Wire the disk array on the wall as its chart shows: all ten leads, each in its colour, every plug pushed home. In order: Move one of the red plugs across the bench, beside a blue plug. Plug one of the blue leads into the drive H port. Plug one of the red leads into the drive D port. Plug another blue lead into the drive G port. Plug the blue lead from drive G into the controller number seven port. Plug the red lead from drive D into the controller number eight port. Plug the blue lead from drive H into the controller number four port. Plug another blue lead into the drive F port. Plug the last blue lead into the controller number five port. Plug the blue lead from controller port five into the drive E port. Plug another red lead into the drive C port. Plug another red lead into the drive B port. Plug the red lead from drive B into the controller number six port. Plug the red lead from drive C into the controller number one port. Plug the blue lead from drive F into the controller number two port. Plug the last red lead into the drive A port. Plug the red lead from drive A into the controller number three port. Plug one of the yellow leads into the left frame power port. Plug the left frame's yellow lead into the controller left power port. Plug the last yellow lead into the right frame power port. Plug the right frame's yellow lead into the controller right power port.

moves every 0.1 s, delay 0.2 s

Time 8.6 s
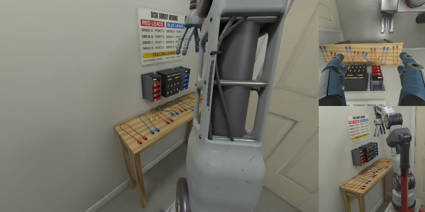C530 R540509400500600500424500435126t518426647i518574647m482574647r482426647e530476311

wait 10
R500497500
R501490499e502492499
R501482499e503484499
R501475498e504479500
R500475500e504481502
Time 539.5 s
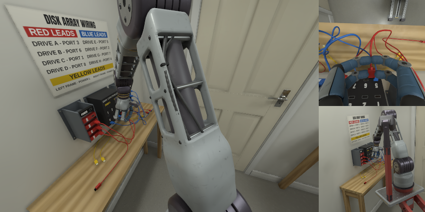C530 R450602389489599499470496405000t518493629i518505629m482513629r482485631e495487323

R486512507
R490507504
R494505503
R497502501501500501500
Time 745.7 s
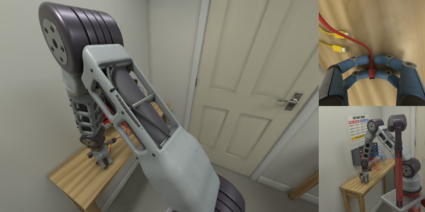C530 R422644352484597519570525433010t518487630i518513631m482513630r482486631e466498316

R500501501499501500500r500507498
R500501501498502500500m500496501
R500501501498504500500
R501502501497505500500m500496500r500507497
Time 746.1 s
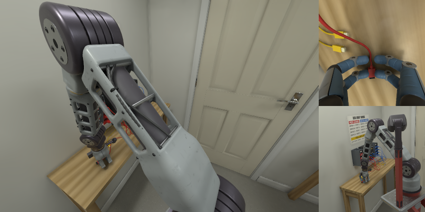C530 R422644352484597518569524432010t518487630i518513631m482514630r482486631e466498316

R501502501496506501500
R501502501496506501500r500508496
R501502500496505501500
R501502500496505500500
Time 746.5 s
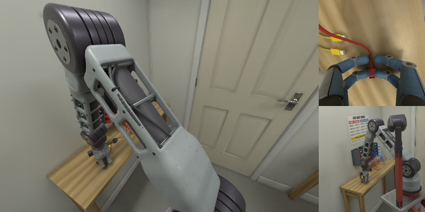C530 R423644352484598515563521426010t518487630i518513631m482514631r482486631e467499317

R501503500496505500500r500508496
R501503500497505501500
Rm500496499
R501502500499501500500r500508495
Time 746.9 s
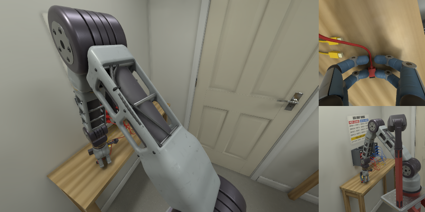C530 R423645352484598510558518420010t518487630i518513631m482514631r482486631e467499318

hold
Rr500509495
Rm500495498
hold
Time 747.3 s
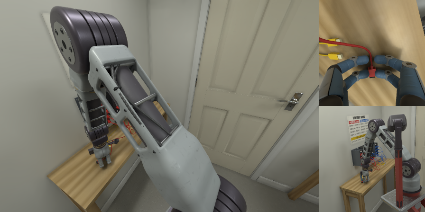C530 R423645352484598510557517420010t518487630i518513631m482514631r482486631e468499319

hold
Rt500503500i500497500m500498499r500503498
Rt500505500i500495500m500499499r500501499
Ri500495500m500499500r500501500
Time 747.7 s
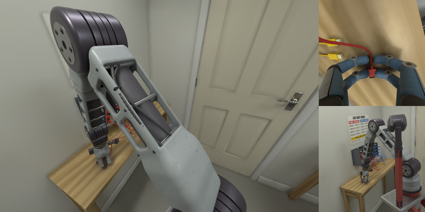C530 R423645352484598510557517420007t518488630i518511631m482514631r482486631e468499319

Rt500504500i500495500m500500501r500501500
Rt500504500i500495500m500500501r500501500
Rt500504500i500495500
Rt500504499i500494499
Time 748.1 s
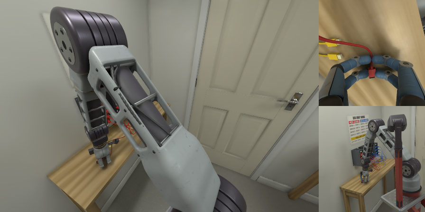C530 R423645352484598510557517420000t518492631i518507631m482514631r482485631e468499319

Rt500501498i500497498m500498499r500502499
Rt500508494i500487491m500488494r500512494
Rt500515489i500478483m500479486r500522486
Rt500519485i500473477m500473481r500528480
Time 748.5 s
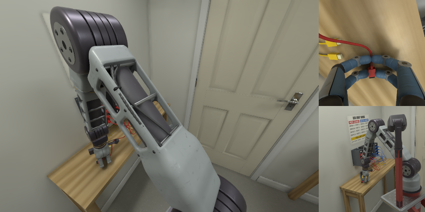C530 R423645352484598510557517420000t518492631i518506632m482513630r482485631e468499319

Rm500474481
hold
hold
R500498500
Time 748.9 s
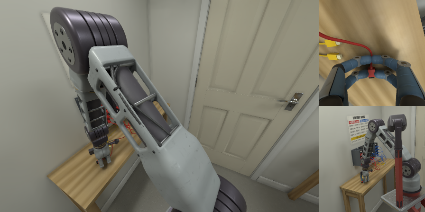C530 R423645352484598510557517420000t518493631i518505631m482513630r482485631e467499319

R500495500499501499500
R500490500498503498500
R500485500497504498500
R500484499497504498500
R500487499497504498500
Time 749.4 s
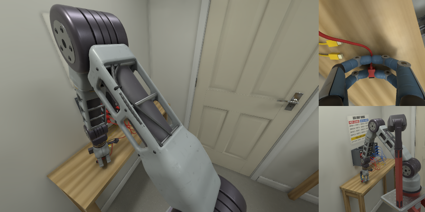C530 R423642352486599508555515418000t518493631i518506631m482513630r482485631e469497318

R500492500
R500496500499501499500
hold
hold
